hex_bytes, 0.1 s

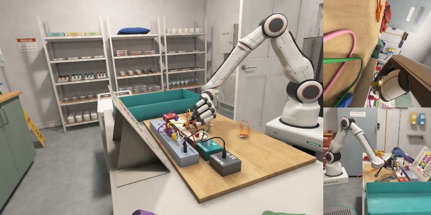R 105 312 739, -83 39 -40, 39 -11 -92, 0, tips 17 55 175, 22 83 178, 10 64 89, -15 61 80, -31 59 73. Base. Camera 388, -2 29 96, 100 6 0

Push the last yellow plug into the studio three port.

8267FB811800800800FFF7DC80C7F38008008008018007F1800800800800800800800800800
